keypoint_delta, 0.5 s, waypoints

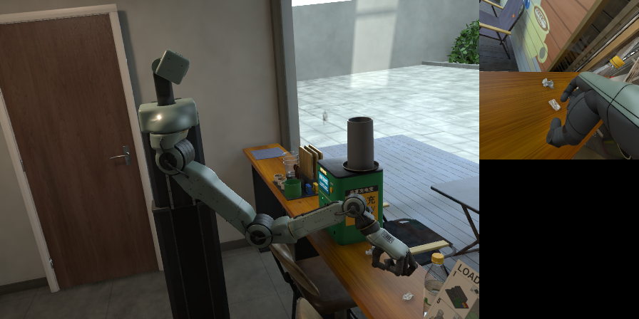R 424 809 1122, -1 100 1, 78 2 -62, 27, tips 22 24 129, 22 88 131, 8 52 90, -13 48 80. Base. Camera 881, -3 31 95, 99 11 0

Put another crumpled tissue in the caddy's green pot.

R530531460504501504501499488t500500500i500499500m500500500r500500500 B501500500
